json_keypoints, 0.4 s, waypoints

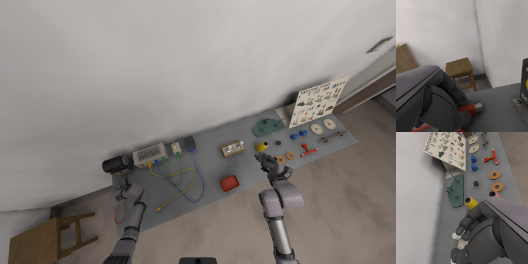R 392 -306 286, 73 53 -43, 28 -80 -53, 22, tips 15 28 124, 22 66 125, 5 65 125, -11 40 66, -27 38 59. L 235 496 17, 24 31 -92, 55 -82 -13, 6, tips 15 -36 124, 21 -56 126, 5 -57 125, -12 -42 56, -28 -39 51. Base. Head 0 65. Camera 221 0 938, 42 0 -91, 0 -100 0
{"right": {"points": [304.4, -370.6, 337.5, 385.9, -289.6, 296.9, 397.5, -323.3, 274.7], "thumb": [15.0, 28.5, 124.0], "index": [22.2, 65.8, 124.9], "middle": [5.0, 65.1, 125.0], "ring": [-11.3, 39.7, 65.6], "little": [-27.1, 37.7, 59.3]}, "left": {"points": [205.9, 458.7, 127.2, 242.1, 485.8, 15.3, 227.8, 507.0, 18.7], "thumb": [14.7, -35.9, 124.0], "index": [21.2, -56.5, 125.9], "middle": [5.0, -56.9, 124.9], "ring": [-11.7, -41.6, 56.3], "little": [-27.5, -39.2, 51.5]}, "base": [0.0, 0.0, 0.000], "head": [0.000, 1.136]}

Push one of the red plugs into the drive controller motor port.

{"right": {"points": [304.4, -371.0, 337.6, 385.9, -290.1, 296.9, 397.4, -323.5, 274.9], "thumb": [15.0, 27.8, 124.0], "index": [22.1, 66.2, 125.2], "middle": [5.0, 65.0, 125.1], "ring": [-11.5, 39.8, 65.4], "little": [-27.4, 37.8, 58.6]}, "left": {"points": [200.2, 470.6, 166.1, 241.6, 486.1, 54.1, 230.5, 502.7, 54.1], "thumb": [19.6, -68.8, 108.1], "index": [19.3, -35.6, 116.6], "middle": [5.0, -41.8, 116.9], "ring": [-11.7, -42.8, 55.9], "little": [-27.6, -40.3, 50.1]}, "head": [-0.001, 1.135]}
